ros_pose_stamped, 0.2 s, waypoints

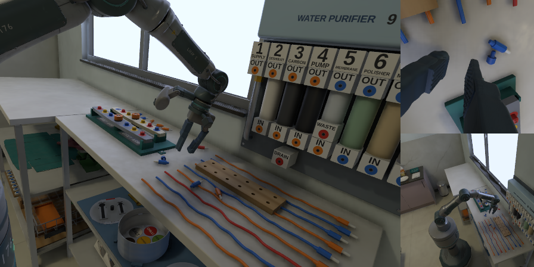R 622 149 888, -29 8 -95, -92 26 30, 26. Base. Camera 292 -493 1197, 50 80 -33, 87 -48 15
pose: {position: {x: 0.6217, y: 0.1493, z: 0.8883}, orientation: {x: 0.597, y: -0.787, z: -0.122, w: 0.091}}
gripper: {position: 0.0259}
base: {forward: 0.0000, left: 0.0000, turn_left: 0.000}

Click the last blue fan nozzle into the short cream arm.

pose: {position: {x: 0.6210, y: 0.1496, z: 0.8820}, orientation: {x: 0.676, y: -0.721, z: -0.112, w: 0.104}}
